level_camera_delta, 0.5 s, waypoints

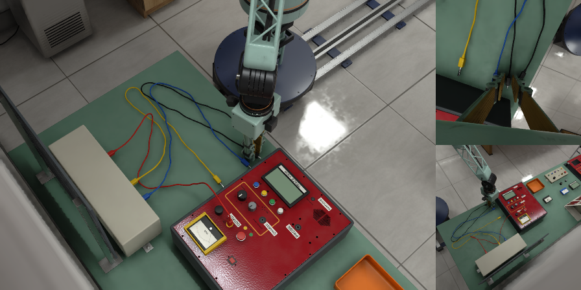R 115 1329 753, 3 100 -2, 61 0 79, 22. Base. Camera 1356, 1 87 50, 100 -1 0

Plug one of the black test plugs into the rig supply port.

R500500500500500500480 B500500500
